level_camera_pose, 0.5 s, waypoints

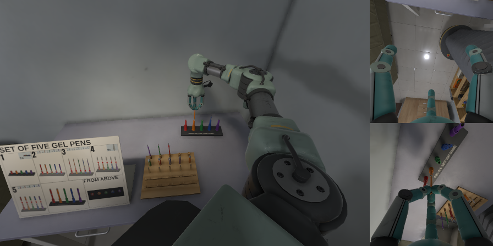R 57 481 660, 0 100 0, 1 0 -100, 0, tips 0 -9 146, 7 4 146, -6 3 146. L -426 299 -37, -1 100 0, 71 1 70, 142, tips 0 82 147, 71 -41 147, -71 -41 147. Base. Head -45 42. Camera 669, 0 67 74, 100 0 0
R514620415500600500501500400000t500500500i500500500m500500500 L393575241499600500571501570142t500500500i500500500m500500500 B500500500 E500500

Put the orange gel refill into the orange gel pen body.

R514626415t500510494i487491491m513493492
